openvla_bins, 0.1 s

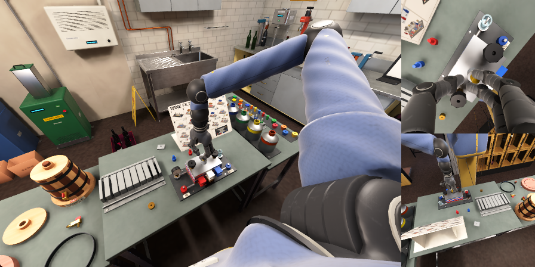R 4 112 777, 3 75 66, 86 31 -40, 9, tips 0 -20 174, 15 17 176, -15 6 172. Base. Camera 772, 0 -74 -67

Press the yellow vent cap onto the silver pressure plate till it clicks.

127 128 128 128 128 128 78 128 130 128 128 130 128 128 133 129 128 128 128
